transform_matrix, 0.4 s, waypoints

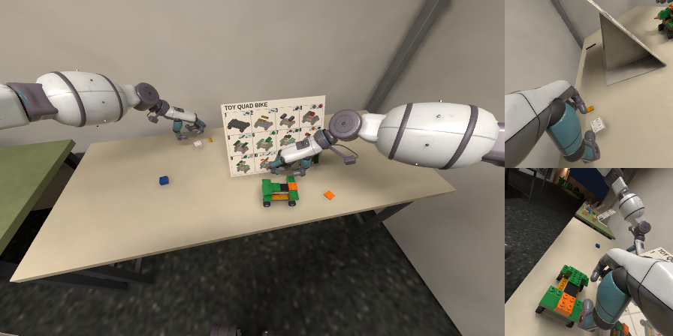R 610 -71 104, -1 15 -99, -9 98 15, 26, tips 24 26 133, 25 90 135, 9 54 93. L 822 370 67, 1 0 -100, -60 80 -1, 25, tips 24 -26 133, 25 -90 135, 9 -54 92. Base. Head 6 51. Camera 219 10 605, 63 7 -77, 11 -99 0
right matrix: -0.995 -0.095 -0.015 0.610 -0.096 0.984 0.148 -0.071 0.000 0.149 -0.989 0.104; gripper: 0.026; thumb: 0.024 0.026 0.133; index: 0.025 0.090 0.135; middle: 0.009 0.054 0.093
left matrix: -0.801 -0.599 0.009 0.822 -0.599 0.801 -0.003 0.370 -0.005 -0.007 -1.000 0.067; gripper: 0.025; thumb: 0.024 -0.026 0.133; index: 0.025 -0.090 0.135; middle: 0.009 -0.054 0.092
base: 0.000 0.000 0.000
head: 0.109 0.885

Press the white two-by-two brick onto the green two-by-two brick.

right matrix: -0.950 0.313 -0.002 0.614 0.311 0.947 0.084 -0.162 0.028 0.079 -0.996 0.117; middle: 0.009 0.054 0.092
left matrix: -0.806 -0.592 0.012 0.821 -0.592 0.806 -0.005 0.370 -0.007 -0.011 -1.000 0.053; index: 0.024 -0.090 0.135
head: 0.102 0.886
